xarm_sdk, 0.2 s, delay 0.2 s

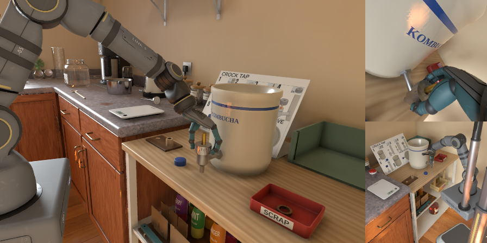R 530 18 952, 0 0 -100, 71 -70 0, 47, tips 14 9 105, 20 69 106, 5 69 106. Base. Camera 257 -519 1203, 35 89 -28, 93 -35 3
arm.set_servo_cartesian([529.9, 18.1, 951.5, -180.0, 0.1, 45.4])
arm.set_gripper_position(501)
arm.move_thumb(14.2, 8.9, 104.7)
arm.move_index(19.8, 68.9, 105.5)
arm.move_middle(4.9, 69.0, 105.5)
base.move(0.0, 0.0, 0.0)

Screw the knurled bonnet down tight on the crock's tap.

arm.set_servo_cartesian([529.1, 17.8, 952.0, -179.7, 0.3, 90.2])
arm.set_gripper_position(519)
arm.move_thumb(12.9, 8.4, 104.7)
arm.move_index(19.8, 70.4, 105.5)
arm.move_middle(4.9, 70.5, 105.5)
base.move(-0.1, 0.1, 0.0)
